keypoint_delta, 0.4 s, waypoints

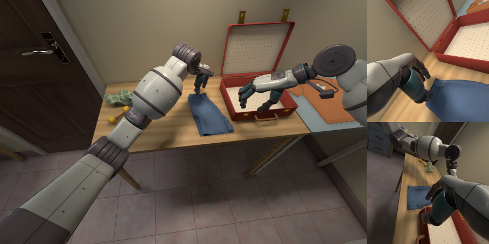R 276 447 404, -9 100 3, -94 -9 34, 44, tips 21 26 153, 30 90 155, 6 91 154. L 87 523 599, 1 100 -1, -46 0 -89, 40, tips 22 -28 153, 30 -88 154, 6 -88 154. Base. Head -6 54. Camera 600, 0 81 59, 100 0 0

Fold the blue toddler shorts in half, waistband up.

R542483505486504496495495530t500499500i500500499m500500500 L491507506525497482472502504t500500500i500500500m500500500 B500500500
